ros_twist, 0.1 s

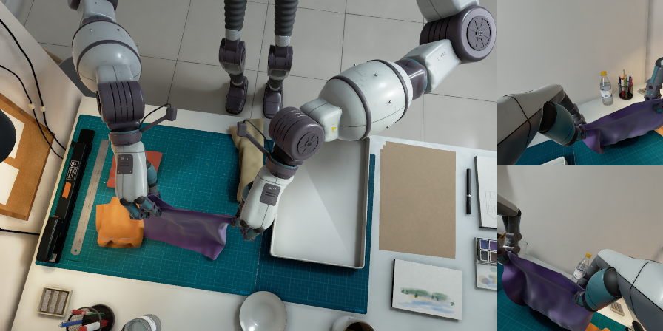R 802 -153 197, 34 21 -92, 94 2 35, 0, tips 23 48 154, 30 65 156, 6 60 154. L 804 48 205, 19 -32 -93, -98 -2 -20, 0, tips 21 -49 154, 30 -64 155, 6 -62 155. Base. Camera 924 79 1038, -29 -3 -96, -14 99 1

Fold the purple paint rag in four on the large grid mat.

right_twist: {linear: {x: -0.030, y: -0.042, z: 0.085}, angular: {x: 0.02, y: 0.09, z: 0.03}}
right_gripper: {position: 0.000}
right_thumb: {thumb_x: 0.000, thumb_y: 0.000, thumb_z: 0.000}
right_index: {index_x: 0.000, index_y: 0.000, index_z: 0.000}
right_middle: {middle_x: 0.000, middle_y: 0.000, middle_z: 0.000}
left_twist: {linear: {x: -0.032, y: -0.044, z: 0.088}, angular: {x: 0.14, y: -0.38, z: -0.03}}
left_gripper: {position: 0.000}
left_thumb: {thumb_x: 0.000, thumb_y: 0.000, thumb_z: 0.000}
left_index: {index_x: 0.000, index_y: 0.000, index_z: 0.000}
left_middle: {middle_x: 0.000, middle_y: 0.000, middle_z: 0.000}
cmd_vel: {linear: {x: 0.000, y: 0.000}, angular: {z: 0.00}}
